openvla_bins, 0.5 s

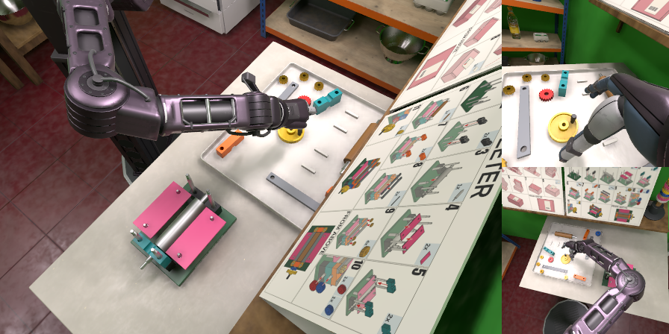R 88 -124 823, -6 5 100, 98 -20 6, 81, tips 12 -11 103, 20 89 104, 6 89 105, -9 34 55, -18 33 50. Base. Camera 802, -4 -48 -88

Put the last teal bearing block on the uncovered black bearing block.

195 76 170 124 106 85 255 128 128 128 128 128 128 128 128 128 128 128 128 128 128 128 128 128 128
